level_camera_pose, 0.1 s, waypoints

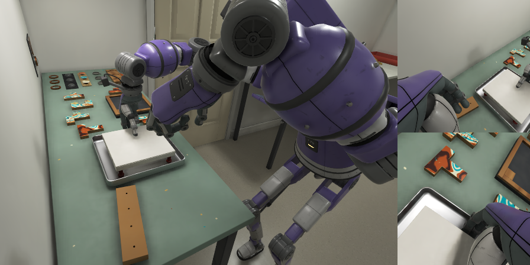R -186 431 650, 28 84 -46, -44 54 72, 65, tips 15 7 124, 24 87 125, 6 87 126, -10 40 66. L -9 212 365, 16 85 50, 96 -25 14, 44, tips 15 -17 124, 24 -76 126, 6 -76 125, -10 -40 66. Base. Camera 481, 5 53 85, 100 -10 0
R454608413528584454456554572065t500500500i500500500m500500500r500500500 L498553341516585550596475514044t500500500i500500500m500500500r500500500 B500500500

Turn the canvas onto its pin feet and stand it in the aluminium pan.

R453606414529583453457555571065m500499500r500500499 L498553341516585550596475514045m500499501
